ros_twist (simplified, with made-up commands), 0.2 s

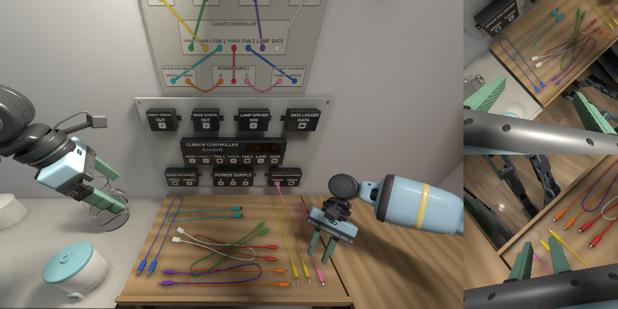R 389 -246 94, -51 37 -78, 55 83 3, 27. L 429 269 317, 21 -30 -93, -81 -58 0, 110. Base. Head 0 34. Camera 179 0 579, 83 0 -55, 0 -100 0

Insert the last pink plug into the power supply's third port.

right_twist: {linear: {x: -0.065, y: -0.039, z: -0.069}, angular: {x: -0.05, y: -0.04, z: 1.16}}
right_gripper: {position: 0.027}
left_twist: {linear: {x: 0.000, y: 0.000, z: 0.000}, angular: {x: 0.00, y: 0.00, z: 0.00}}
left_gripper: {position: 0.110}
cmd_vel: {linear: {x: 0.000, y: 0.000}, angular: {z: 0.00}}
head: {pan: 0.00, tilt: 0.00}
